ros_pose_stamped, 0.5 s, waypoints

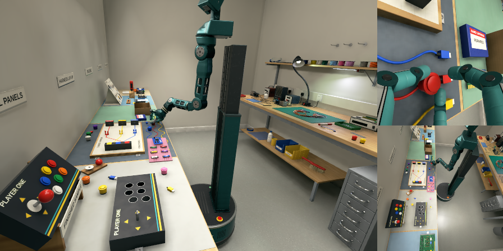R 447 -250 41, 59 -52 -61, -34 -85 39, 33, tips 0 -25 152, 19 11 151, -23 13 152. Base. Camera 296 1346 553, -9 -94 -33, -100 8 4
pose: {position: {x: 0.4471, y: -0.2497, z: 0.0409}, orientation: {x: 0.894, y: -0.090, z: 0.358, w: 0.255}}
gripper: {position: 0.0329}
thumb: {thumb_x: 0.0000, thumb_y: -0.0254, thumb_z: 0.1524}
index: {index_x: 0.0190, index_y: 0.0110, index_z: 0.1506}
middle: {middle_x: -0.0233, middle_y: 0.0135, middle_z: 0.1525}
base: {forward: 0.0000, left: 0.0000, turn_left: 0.000}

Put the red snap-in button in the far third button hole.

pose: {position: {x: 0.4467, y: -0.2462, z: 0.0561}, orientation: {x: 0.893, y: -0.086, z: 0.358, w: 0.258}}
gripper: {position: 0.0100}
thumb: {thumb_x: 0.0000, thumb_y: -0.0149, thumb_z: 0.1484}
index: {index_x: 0.0105, index_y: 0.0063, index_z: 0.1475}
middle: {middle_x: -0.0101, middle_y: 0.0056, middle_z: 0.1468}
